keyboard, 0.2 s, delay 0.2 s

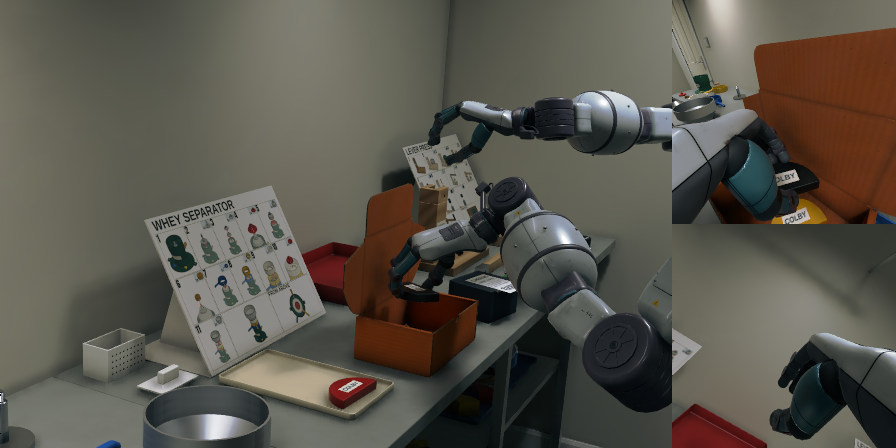R 258 292 2007, -59 74 32, -65 -67 35, 36, tips 21 30 154, 30 86 154, 6 86 154. L 177 512 1676, -29 89 36, 89 10 45, 45, tips 20 -25 153, 30 -87 154, 6 -94 155. Base. Camera 645, 1 23 97, 100 -5 0

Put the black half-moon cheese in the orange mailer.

L> a1 f32 w1 x15
